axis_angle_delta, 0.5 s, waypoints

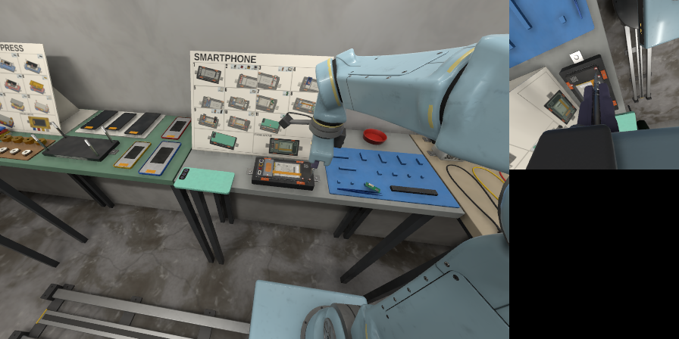R 387 93 99, 0 -1 -100, -99 15 0, 7. Base. Head 8 46. Camera 19 196 427, 69 10 -72, 14 -99 0

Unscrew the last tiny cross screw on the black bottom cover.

position: -0.1 0.3 -0.5; rotation: -0.01 0.00 1.00 56.7; gripper: 0.0
base: 0.0 0.0 0.0
